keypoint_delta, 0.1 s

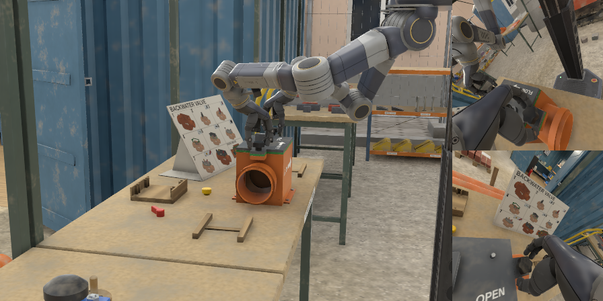R 165 339 1921, 0 100 0, -63 0 78, 47, tips 14 16 124, 24 78 126, 6 77 125, -10 40 64, -22 40 58. L 98 341 1674, 0 100 0, -78 0 -63, 46, tips 15 -16 124, 24 -78 125, 6 -77 125, -10 -40 64, -21 -38 58. Base. Camera 544, 0 21 98, 100 0 0

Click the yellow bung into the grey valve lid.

R499501498497499503502499496t500500500i500500500m500500500r500500501l500500500 L501498497t500500500i499500500m499499500r500500501l500499501
